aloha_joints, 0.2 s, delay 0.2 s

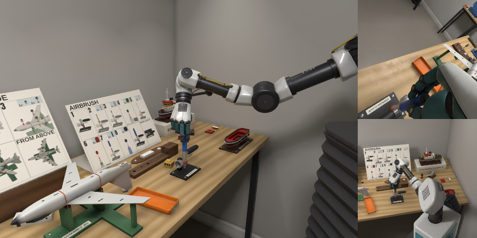R joints 52 20 55 52 -106 -81, 568 -312 154, 0 0 -100, 16 99 0, 7, tips 17 35 123, 24 54 125, 6 59 125, -10 43 56, -22 42 51. Torso joints 399. Base. Camera 641 626 538, -5 -95 -31, -100 5 0
[0.910, 0.355, 0.960, 0.902, -1.842, -1.418, 0.07, 0.017, 0.035, 0.123, 0.024, 0.054, 0.125, 0.006, 0.059, 0.125, -0.010, 0.043, 0.056, -0.022, 0.042, 0.051, 0.399, 0.000, 0.000, 0.000]

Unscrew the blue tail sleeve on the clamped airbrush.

[1.143, 0.309, 0.526, 0.765, -1.862, -1.782, 0.00, 0.009, 0.046, 0.119, 0.023, 0.049, 0.123, 0.006, 0.050, 0.122, -0.010, 0.043, 0.056, -0.021, 0.041, 0.051, 0.399, 0.000, 0.000, 0.001]
